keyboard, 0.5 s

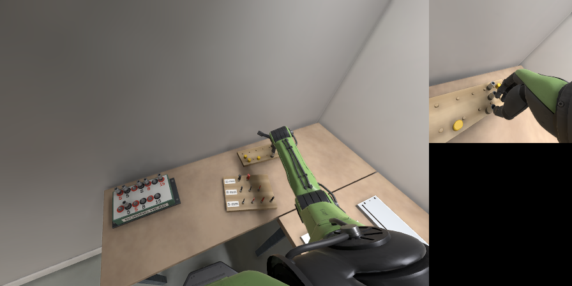R 314 668 550, 2 100 2, 61 -3 79, 18, tips 15 30 124, 24 63 125, 6 63 125, -10 40 66. Base. Head -17 49. Camera 755, 0 75 66, 100 0 0

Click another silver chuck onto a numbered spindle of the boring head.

> f34 s1 q3
